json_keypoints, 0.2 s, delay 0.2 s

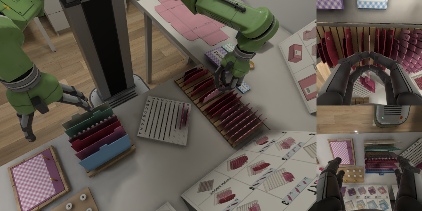R 453 -323 230, 0 0 -100, 0 100 0, 126, tips 18 -74 147, 18 74 147, -18 74 147, -18 -74 147. L 559 220 92, 2 -10 -99, 100 -1 2, 0, tips 18 5 145, 18 -6 145, -18 -5 145, -18 6 145. Base. Camera 764 -247 654, -41 31 -86, 56 83 4
{"right": {"points": [453.0, -322.6, 349.9, 452.7, -395.7, 229.9, 452.8, -249.6, 229.9], "thumb": [18.4, -73.8, 146.7], "index": [18.4, 73.7, 146.7], "middle": [-18.4, 73.7, 146.7], "ring": [-18.4, -73.7, 146.7]}, "left": {"points": [556.7, 232.8, 211.8, 568.9, 220.3, 92.7, 548.9, 220.6, 92.3], "thumb": [18.5, 5.3, 145.2], "index": [18.4, -6.0, 144.8], "middle": [-18.4, -5.4, 145.1], "ring": [-18.4, 6.0, 144.7]}, "base": [0.0, 0.0, 0.000]}

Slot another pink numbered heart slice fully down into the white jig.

{"right": {"points": [453.1, -322.9, 349.7, 452.8, -395.9, 229.7, 452.9, -249.8, 229.8]}, "left": {"points": [535.4, 160.2, 250.9, 547.9, 149.6, 131.6, 528.1, 146.8, 131.5], "thumb": [18.5, -24.4, 124.3], "index": [18.4, 34.6, 111.6], "middle": [-18.4, 36.0, 111.0], "ring": [-18.4, -35.4, 112.1]}, "base": [0.2, 0.1, 0.000]}
